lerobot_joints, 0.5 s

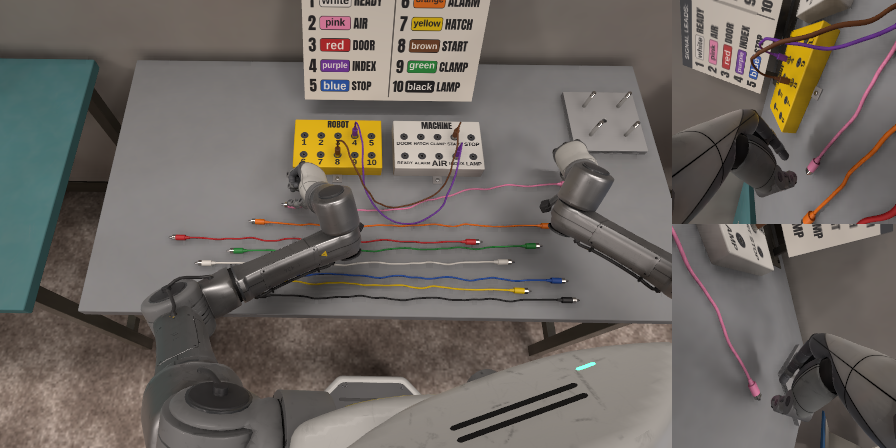R joints 28 54 -56 92 3 -59 41, 668 -438 66, 13 -57 -81, 98 21 0, 10, tips 15 32 134, 17 69 136, 7 47 80, -11 43 71. L joints 29 30 -59 100 -10 -94 46, 600 221 65, 4 59 -80, -100 7 0, 9, tips 16 -32 135, 17 -69 136, 7 -47 80, -11 -44 71. Torso joints 892. Base. Camera 107 113 1040, 40 1 -92, 2 -100 0
{"right_j1.pos": 28.4, "right_j2.pos": 53.9, "right_j3.pos": -56.1, "right_j4.pos": 92.2, "right_j5.pos": 2.6, "right_j6.pos": -59.3, "right_j7.pos": 41.1, "right_grip.pos": 9, "right_thumb_x.pos": 15.5, "right_thumb_y.pos": 32.1, "right_thumb_z.pos": 134.4, "right_index_x.pos": 16.7, "right_index_y.pos": 69.2, "right_index_z.pos": 135.7, "right_middle_x.pos": 6.6, "right_middle_y.pos": 46.9, "right_middle_z.pos": 80.0, "right_ring_x.pos": -10.8, "right_ring_y.pos": 43.5, "right_ring_z.pos": 71.3, "left_j1.pos": 28.6, "left_j2.pos": 29.9, "left_j3.pos": -59.4, "left_j4.pos": 100.0, "left_j5.pos": -10.4, "left_j6.pos": -94.1, "left_j7.pos": 46.0, "left_grip.pos": 9, "left_thumb_x.pos": 15.5, "left_thumb_y.pos": -32.3, "left_thumb_z.pos": 134.6, "left_index_x.pos": 16.7, "left_index_y.pos": -68.7, "left_index_z.pos": 135.7, "left_middle_x.pos": 7.0, "left_middle_y.pos": -47.1, "left_middle_z.pos": 80.1, "left_ring_x.pos": -10.9, "left_ring_y.pos": -43.5, "left_ring_z.pos": 71.1, "t1.pos": 891.9, "forward.pos": 0.0, "left.pos": 0.0, "turn_left.pos": 0.0}

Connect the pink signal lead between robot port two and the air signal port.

{"right_j1.pos": 30.6, "right_j2.pos": 41.9, "right_j3.pos": -61.4, "right_j4.pos": 77.2, "right_j5.pos": -12.4, "right_j6.pos": -72.1, "right_j7.pos": 45.5, "right_grip.pos": 10, "right_thumb_x.pos": 15.2, "right_thumb_y.pos": 32.3, "right_thumb_z.pos": 134.4, "right_index_x.pos": 16.3, "right_index_y.pos": 69.2, "right_index_z.pos": 135.3, "right_middle_x.pos": 6.4, "right_middle_y.pos": 47.2, "right_middle_z.pos": 79.6, "right_ring_x.pos": -10.8, "right_ring_y.pos": 43.5, "right_ring_z.pos": 71.4, "left_j1.pos": 31.0, "left_j2.pos": 24.0, "left_j3.pos": -68.6, "left_j4.pos": 84.9, "left_j5.pos": -19.2, "left_j6.pos": -97.5, "left_j7.pos": 45.9, "left_grip.pos": 9, "left_thumb_x.pos": 15.4, "left_thumb_y.pos": -32.5, "left_thumb_z.pos": 134.6, "left_index_x.pos": 16.4, "left_index_y.pos": -68.8, "left_index_z.pos": 135.8, "left_middle_x.pos": 6.2, "left_middle_y.pos": -47.0, "left_middle_z.pos": 79.7, "left_ring_x.pos": -10.9, "left_ring_y.pos": -43.6, "left_ring_z.pos": 70.8, "t1.pos": 891.9, "forward.pos": 0.0, "left.pos": 0.0, "turn_left.pos": 0.0}
